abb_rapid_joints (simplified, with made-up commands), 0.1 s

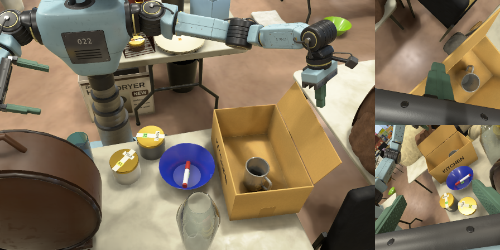R joints 63 30 -23 105 -73 84 2, 422 -71 452, -1 92 -39, 91 -15 -39, 110. L joints 74 70 -35 55 -123 96 8, 451 713 328, 32 20 -93, 56 -83 1, 0. Torso joints 228. Camera 1060 217 967, -67 10 -74, 14 99 0
T_ROB_R: MoveAbsJ [62.5,29.5,-23.1,105.2,-72.9,84.0,2.4], v10, fine, tool0;
T_ROB_R: g_MoveTo 110.0;
T_ROB_L: MoveAbsJ [73.7,69.6,-34.8,55.4,-123.0,95.9,8.4], v10, fine, tool0;
T_ROB_L: g_MoveTo 0.0;
Set_torso [228.1];

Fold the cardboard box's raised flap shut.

T_ROB_L: MoveAbsJ [67.9,73.5,-34.1,54.4,-121.3,91.1,11.0], v400, fine, tool0;
